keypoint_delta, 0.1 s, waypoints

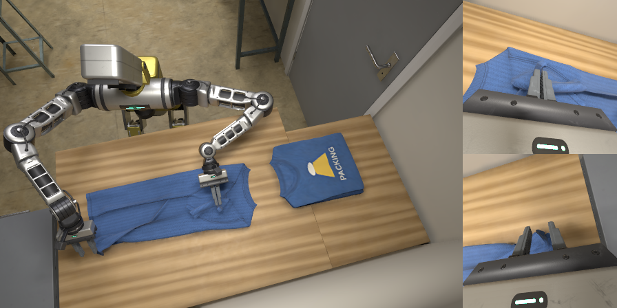R -479 1122 75, 14 82 -56, -97 0 -24, 34. L -22 1158 265, 21 47 -86, -97 0 -23, 3. Base. Camera 1223, 2 93 38, 100 -3 0

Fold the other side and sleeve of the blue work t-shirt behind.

R500500501500500498500499498 L496504507496501498505501500 B501500500
